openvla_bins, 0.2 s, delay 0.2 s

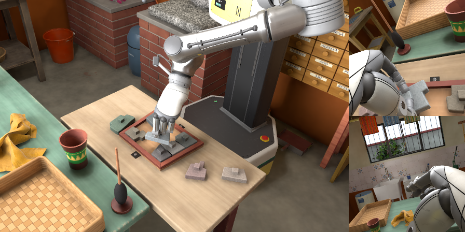R -153 -422 1078, 8 94 -34, -85 -12 -52, 104, tips 9 -10 133, 25 112 135, 7 113 135, -11 113 131. L -41 46 919, -16 75 65, 28 -60 75, 1, tips 18 -39 122, 19 -65 123, 7 -48 68, -11 -46 60. Camera 1365, 4 -78 -63

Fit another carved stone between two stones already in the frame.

128 128 128 128 128 128 255 128 128 128 128 128 128 128 128 128 128 128 128 121 128 129 126 150 145 0 128 128 128 128 128 128 128 128 128 128 128 128
